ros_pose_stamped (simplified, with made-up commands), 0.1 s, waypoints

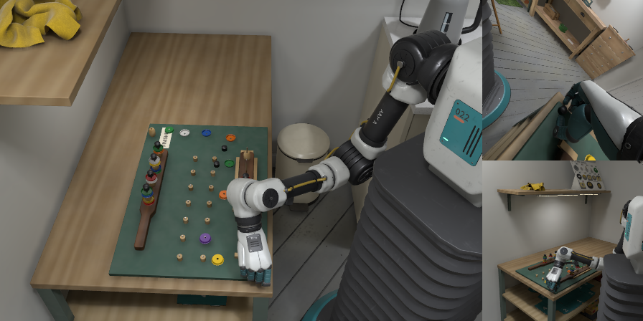R 396 -179 12, 0 0 -100, 33 94 0, 14, tips 17 26 107, 18 67 108, 7 43 74, -10 40 66, -21 39 59. Base. Camera 769 324 1048, -37 -60 -71, -85 53 0
pose: {position: {x: 0.3961, y: -0.1786, z: 0.0117}, orientation: {x: -0.166, y: -0.986, z: -0.002, w: 0.001}}
gripper: {position: 0.0144}
thumb: {thumb_x: 0.0168, thumb_y: 0.0257, thumb_z: 0.1065}
index: {index_x: 0.0175, index_y: 0.0669, index_z: 0.1079}
middle: {middle_x: 0.0066, middle_y: 0.0434, middle_z: 0.0742}
ring: {ring_x: -0.0096, ring_y: 0.0403, ring_z: 0.0656}
little: {little_x: -0.0209, little_y: 0.0390, little_z: 0.0593}
base: {forward: 0.0000, left: 0.0000, turn_left: 0.000}

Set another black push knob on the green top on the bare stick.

pose: {position: {x: 0.3969, y: -0.1787, z: 0.0084}, orientation: {x: -0.166, y: -0.986, z: -0.002, w: 0.001}}
gripper: {position: 0.0151}
thumb: {thumb_x: 0.0177, thumb_y: 0.0267, thumb_z: 0.1068}
index: {index_x: 0.0176, index_y: 0.0676, index_z: 0.1071}
middle: {middle_x: 0.0066, middle_y: 0.0431, middle_z: 0.0734}
ring: {ring_x: -0.0096, ring_y: 0.0403, ring_z: 0.0657}
little: {little_x: -0.0216, little_y: 0.0391, little_z: 0.0590}
base: {forward: 0.0000, left: 0.0001, turn_left: 0.001}
